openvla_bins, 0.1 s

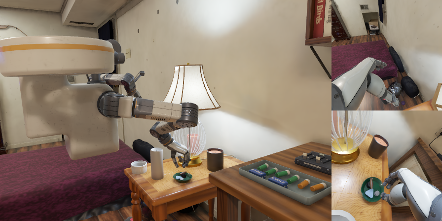R 73 272 1136, 5 98 19, 99 -7 9, 17, tips 15 31 124, 24 63 125, 6 63 126, -10 40 66, -22 39 60. L -156 -42 1419, 50 76 42, 52 12 -84, 96, tips 15 12 123, 21 -106 124, 4 -106 125, -13 -107 122, -28 -104 102. Camera 1086, -3 -99 -15

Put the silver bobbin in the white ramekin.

130 135 129 128 130 130 46 128 128 128 128 128 128 128 128 128 128 128 128 128 128 128 128 128 128 128 128 128 255 128 128 128 128 128 128 128 128 128 128 128 128 128 128 128
